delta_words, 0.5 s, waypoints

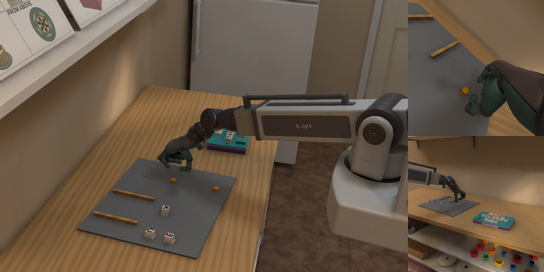R -49 904 1501, -2 100 1, -97 -2 24, 15, tips 17 24 104, 17 71 105, 6 36 87, -9 31 78, -18 32 70. Base. Camera 1753, 2 46 89, 100 -5 0

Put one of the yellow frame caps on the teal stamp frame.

R left 5 down 25 near 6 ccw 2 open 1t500500500i499500500m500500500r500500499l500500501 B500500500
